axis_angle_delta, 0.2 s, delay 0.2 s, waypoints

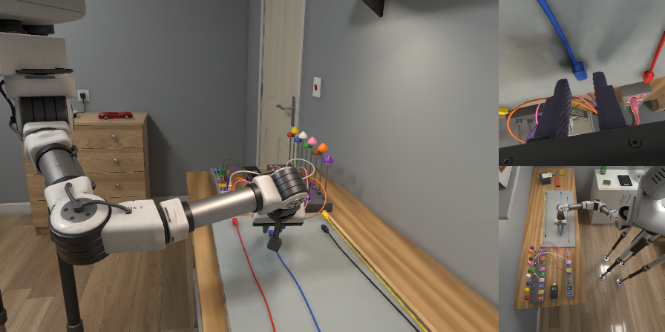R 743 105 46, -19 68 -71, -96 -27 0, 24. Base. Camera 837 -734 442, -18 95 -28, 98 19 3

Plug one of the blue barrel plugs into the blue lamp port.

position: -0.1 0.2 -0.7
base: 0.0 0.0 0.0
